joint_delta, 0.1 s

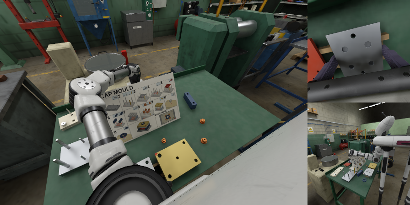R joints -14 101 114 69 -110 -73 -48, 846 -186 33, 0 0 -100, -1 -100 0, 102. Torso joints 675. Base. Head -26 47. Camera 243 -35 606, 62 -30 -73, -43 -90 0

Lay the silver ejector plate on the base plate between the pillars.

R472531484524486483506490 B500500500
